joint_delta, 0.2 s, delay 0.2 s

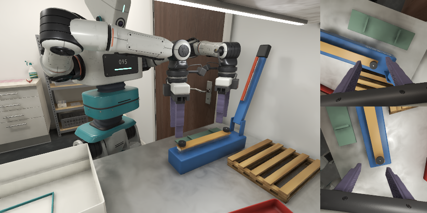R joints 110 19 -108 86 -70 81 17, 490 -70 147, 0 0 -100, 71 -71 0, 70. L joints 106 18 -109 61 -70 85 -135, 583 136 147, 0 0 -100, -8 100 0, 69. Torso joints 374. Base. Camera 759 -511 398, -58 75 -31, 79 61 -1

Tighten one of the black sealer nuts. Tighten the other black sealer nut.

R565549532674533510622499 L584607499745521499626501 B500500500
